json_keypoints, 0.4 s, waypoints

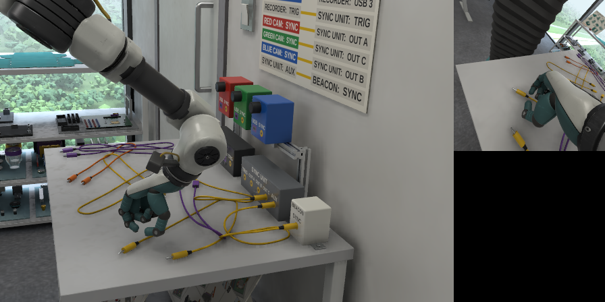R 96 -565 30, -14 2 -99, 14 99 0, 7, tips 17 31 106, 18 63 108, 6 44 74, -10 40 66, -21 39 59. Base. Camera -651 -1069 494, 87 39 -31, 42 -91 3
{"arm": {"points": [113.3, -568.0, 148.6, 93.9, -578.9, 29.9, 97.8, -552.1, 29.9], "thumb": [17.1, 31.1, 106.4], "index": [17.9, 62.7, 108.3], "middle": [6.0, 43.8, 74.0], "ring": [-9.6, 40.2, 65.7], "little": [-21.4, 39.1, 59.3]}, "base": [0.0, 0.0, 0.000]}

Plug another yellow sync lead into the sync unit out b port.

{"arm": {"points": [120.5, -555.0, 121.8, 101.8, -566.0, 2.9, 106.3, -539.0, 2.9], "thumb": [17.2, 30.9, 106.4], "middle": [5.8, 43.8, 73.8], "ring": [-9.7, 40.5, 65.0], "little": [-21.2, 39.1, 59.4]}, "base": [0.1, -0.1, 0.000]}
